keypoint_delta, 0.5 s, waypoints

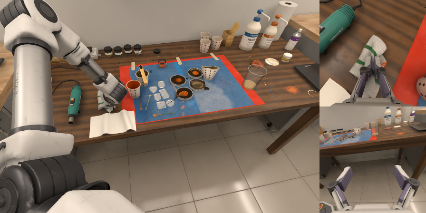R 587 561 182, -25 21 95, 97 12 23, 96. L -269 602 569, -47 71 53, 75 0 66, 5. Camera 1387, 0 76 65, 100 0 0

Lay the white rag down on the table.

R500500500 L491501510497501497505501504
